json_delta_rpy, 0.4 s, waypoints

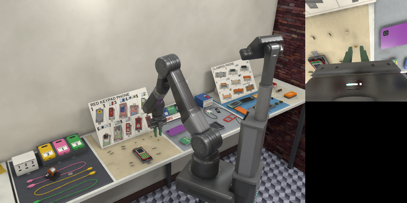R 466 -209 864, 0 0 -100, -53 -85 0, 23. Base. Camera -327 1117 1931, 47 -75 -47, -86 -51 -3

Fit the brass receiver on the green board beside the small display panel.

{"arm": {"position": {"x": 0.8, "y": 0.6, "z": -28.8}, "rotation": {"roll": 0.0, "pitch": 0.0, "yaw": -0.5}}, "base": {"forward": 0.0, "left": 0.2, "turn_left": 0.0}}
